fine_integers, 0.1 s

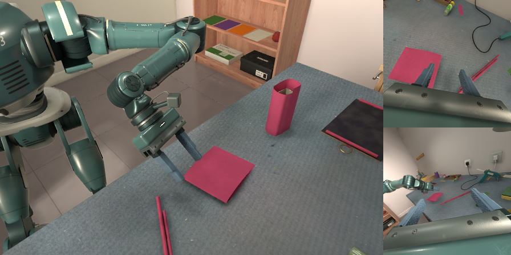R 420 -39 223, 45 89 -7, 88 -46 -10, 110. L 466 348 109, 62 35 -71, 49 -87 0, 60. Camera 829 185 567, -68 33 -66, 46 89 -3
41992,-3901,22302,-16371,-8881,-14327,11000,46603,34773,10927,-26477,-6955,-10965,6006

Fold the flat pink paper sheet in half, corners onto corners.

done
